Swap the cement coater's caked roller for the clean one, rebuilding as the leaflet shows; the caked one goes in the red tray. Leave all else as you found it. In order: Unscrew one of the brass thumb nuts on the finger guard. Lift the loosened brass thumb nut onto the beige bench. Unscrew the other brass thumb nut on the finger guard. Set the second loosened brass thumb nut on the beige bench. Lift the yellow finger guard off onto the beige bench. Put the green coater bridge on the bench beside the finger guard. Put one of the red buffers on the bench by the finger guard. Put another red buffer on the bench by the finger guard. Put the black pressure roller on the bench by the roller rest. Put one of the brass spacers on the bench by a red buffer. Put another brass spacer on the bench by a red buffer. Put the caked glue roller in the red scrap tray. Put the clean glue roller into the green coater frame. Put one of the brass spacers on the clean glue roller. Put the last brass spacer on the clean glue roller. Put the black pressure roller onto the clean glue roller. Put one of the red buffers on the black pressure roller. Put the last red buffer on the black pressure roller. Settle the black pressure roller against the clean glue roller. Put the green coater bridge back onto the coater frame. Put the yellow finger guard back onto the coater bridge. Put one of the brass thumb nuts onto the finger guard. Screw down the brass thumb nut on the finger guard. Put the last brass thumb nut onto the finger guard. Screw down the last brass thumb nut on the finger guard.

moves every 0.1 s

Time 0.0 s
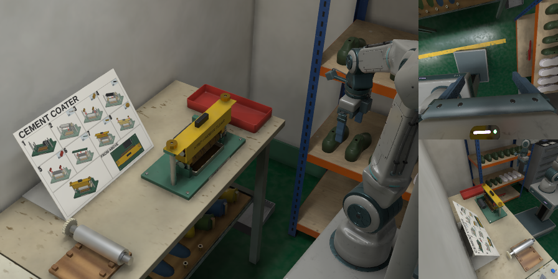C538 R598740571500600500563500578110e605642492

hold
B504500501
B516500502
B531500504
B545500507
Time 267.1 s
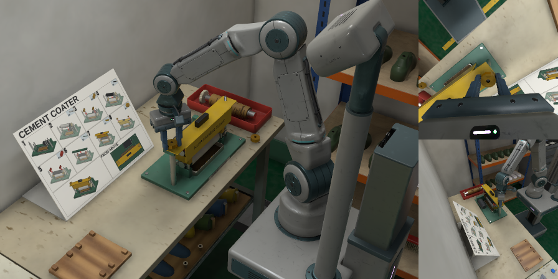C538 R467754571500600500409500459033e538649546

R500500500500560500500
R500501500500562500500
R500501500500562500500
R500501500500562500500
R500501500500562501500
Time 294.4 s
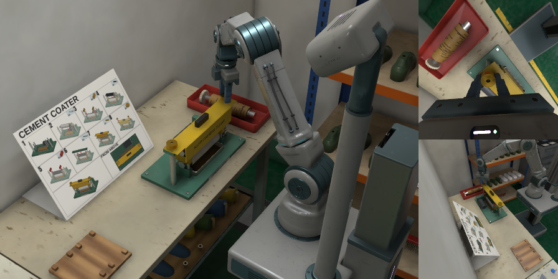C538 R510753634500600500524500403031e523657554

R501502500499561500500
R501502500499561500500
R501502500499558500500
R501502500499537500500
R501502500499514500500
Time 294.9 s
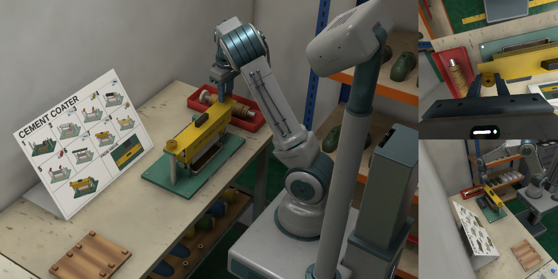C538 R510753634500600501435501424031e515661552

hold
hold
R500500500500500500500
hold
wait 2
R501501500499493500510
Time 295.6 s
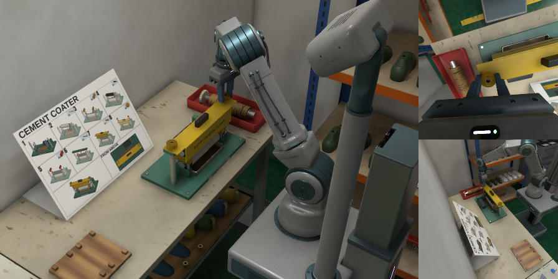C538 R510753634500600501431501427031e515661552

R501502500499484500500
R501502500500466501500
R501502500500449501500
R501502500500440500500
R501502500500438500500
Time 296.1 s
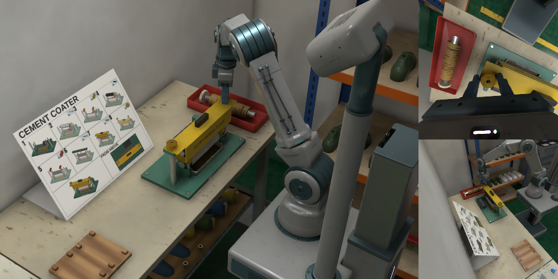C538 R510754634500600501502501400041e521658554

R500501500500437500500
R500499500500438501500
R500499500500438501500
R500499500500438500500
R500499500500439500500
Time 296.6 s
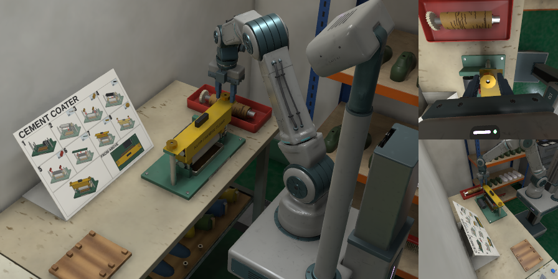C538 R510754634500600500586500450041e529656557

R500500500500439500500
R500500500500438501500
R500500500501438501500
R500500500501439500500
R500500500501439500500
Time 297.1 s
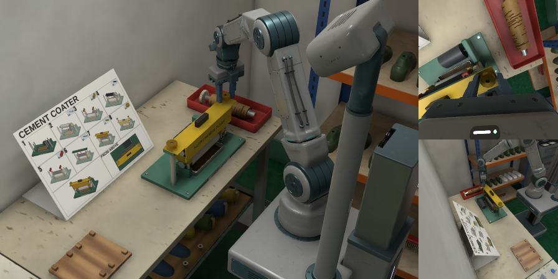C538 R510754634500600500576500565041e536655559

R499500500500438500500
R500499500500438500500
R500500500500439500500
R500500500501439500500
R500500500501438500500
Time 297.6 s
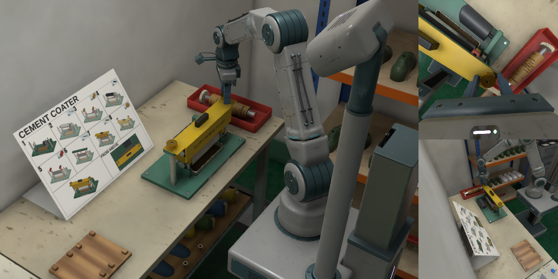C538 R510754634500600500475500597041e541654562

R500499500501438500500
R500500500500439500500
R500500500500439500500
R500500500500439500500
R500500500500442500500
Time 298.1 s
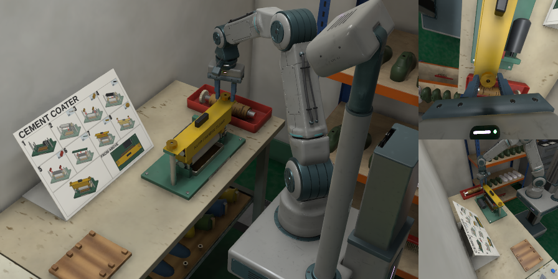C538 R510754634500600500402500520041e547655564

R500500500500463500500
R500500500500487500484
R500500499500504500500
R500500499500515500500
R500500499500534500500
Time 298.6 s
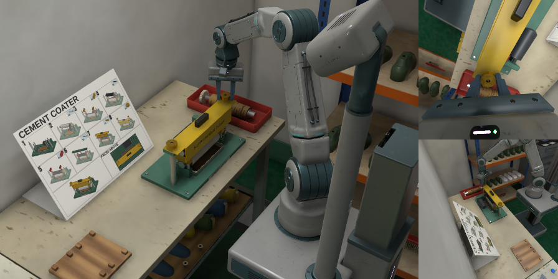C538 R510754634500600500401500513032e548655565

R500500499500552500500
R500500499500560500490
R500500500500561500500
R500500500500562500500
R500500500500562500500
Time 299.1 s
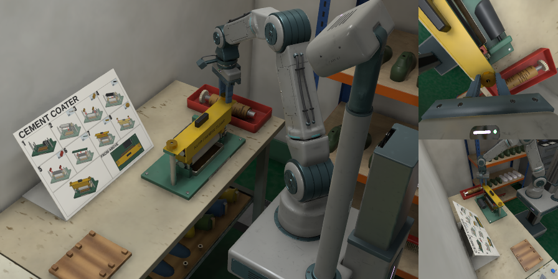C538 R510754634500600500465500594032e543654562

R500500500499562500500
R500501500499562500500
R500501500500562500500
R500501500499561500500
R500501500499561500500
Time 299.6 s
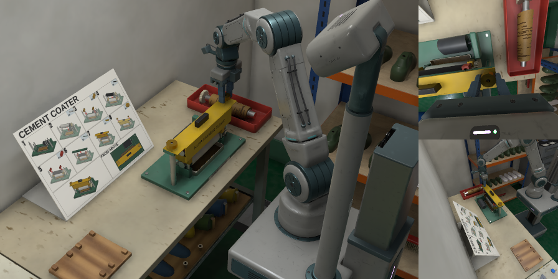C538 R510754633500600501569500572032e537654560

R500501500499562500500
R500501501499562500500
R500501501499562500500
R500501501499562501500
R500501501500562501500e485503494
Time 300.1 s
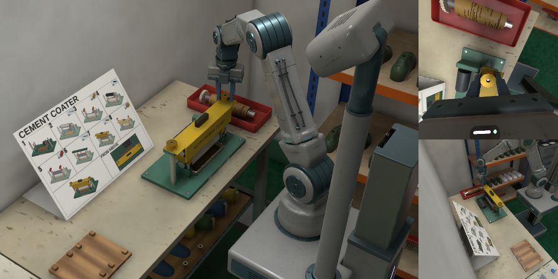C538 R510754633500600500595500468032e531655557

R500501501500561501500
R501501501499561500500
R501502501499562500500
R501502501500562500500
R501502500500562500500
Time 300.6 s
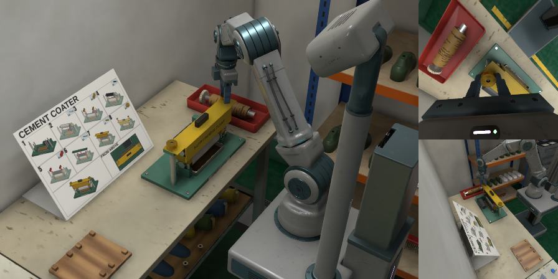C538 R510754634499600500513500401032e523657555

R501502500499562500500
R501502500499562500500
R502502500499557499500
R502502500499537499500
hold
